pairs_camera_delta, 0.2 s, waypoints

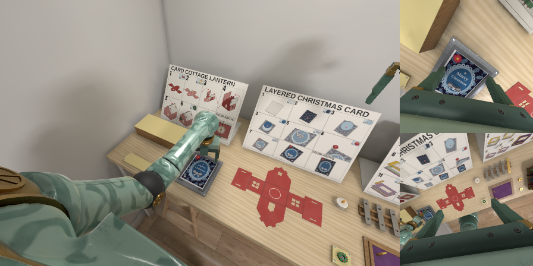R 462 -58 393, 0 70 72, 79 44 -43, 110. L 18 109 750, -2 70 71, 100 8 -5, 94. Base. Head 29 46. Camera 659, 0 -70 -72

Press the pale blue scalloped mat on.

R: position x=+0 y=-1 z=+0 | L: position x=-4 y=+4 z=-12 rotation rx=+0.0 ry=-12.1 rz=-11.7 | base forward=+0 left=+0 turn_left=+0.0
